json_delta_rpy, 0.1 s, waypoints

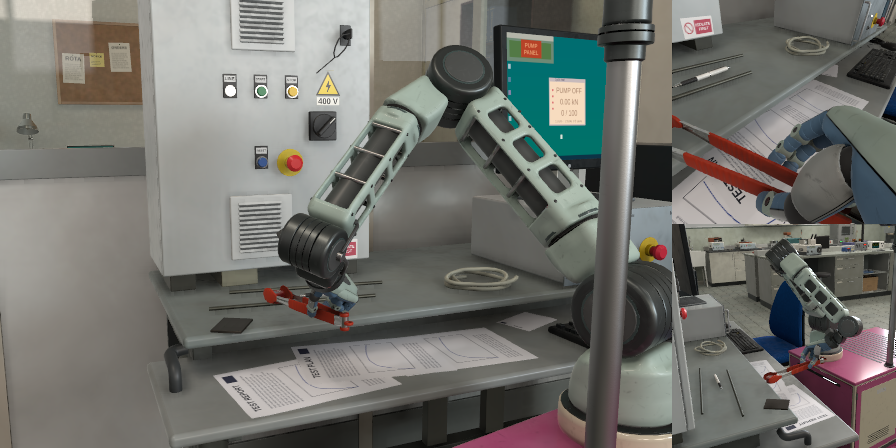R 632 255 779, 58 6 -81, 12 -99 1, 20, tips 13 22 104, 20 55 105, 5 53 105, -8 36 47, -18 35 43. Camera -286 813 1099, 83 -53 -16, -54 -84 0

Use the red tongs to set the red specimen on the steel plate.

{"arm": {"position": {"x": 29.8, "y": 46.3, "z": -5.0}, "rotation": {"roll": 0.7, "pitch": 0.2, "yaw": 9.2}, "grip": 0.07, "thumb": {"thumb_x": 0.5, "thumb_y": 19.0, "thumb_z": -6.0}, "index": {"index_x": -1.4, "index_y": -10.1, "index_z": -3.0}, "middle": {"middle_x": -0.5, "middle_y": -7.9, "middle_z": -3.1}, "ring": {"ring_x": -0.1, "ring_y": 0.4, "ring_z": 0.4}, "little": {"little_x": 0.1, "little_y": -0.1, "little_z": 0.1}}}
